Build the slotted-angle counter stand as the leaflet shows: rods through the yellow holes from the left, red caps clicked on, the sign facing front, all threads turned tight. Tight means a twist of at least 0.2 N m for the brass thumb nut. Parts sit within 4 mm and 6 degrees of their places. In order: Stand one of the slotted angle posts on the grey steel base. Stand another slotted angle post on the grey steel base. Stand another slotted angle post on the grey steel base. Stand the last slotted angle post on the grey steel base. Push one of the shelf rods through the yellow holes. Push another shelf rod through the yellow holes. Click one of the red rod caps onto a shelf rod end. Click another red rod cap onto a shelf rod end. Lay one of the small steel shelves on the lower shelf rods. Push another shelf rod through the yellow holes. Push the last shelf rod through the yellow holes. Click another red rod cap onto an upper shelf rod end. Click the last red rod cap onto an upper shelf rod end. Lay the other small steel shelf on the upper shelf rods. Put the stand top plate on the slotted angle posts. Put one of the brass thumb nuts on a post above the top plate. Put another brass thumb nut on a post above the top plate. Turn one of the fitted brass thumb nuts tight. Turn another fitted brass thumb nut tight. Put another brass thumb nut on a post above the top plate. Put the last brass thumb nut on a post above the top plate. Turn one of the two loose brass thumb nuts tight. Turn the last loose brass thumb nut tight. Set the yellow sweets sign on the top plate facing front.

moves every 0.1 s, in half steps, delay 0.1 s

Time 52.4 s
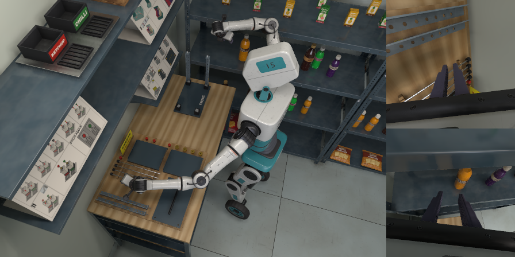C557 R559841639532579552586499448040e612793613 L404920428451578538430438536014e511872413

L506498477477526510500
L506500477477528510500
L508500479477528510500
L508500479477526510500
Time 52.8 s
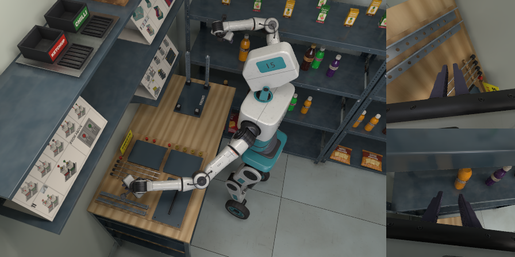C557 R559841639532579552586499448040e612793613 L405920423451581534445442560014e512870411

L508498477477526510500
L506498477477528510500
L506500477477528510500
L506500477479526510500
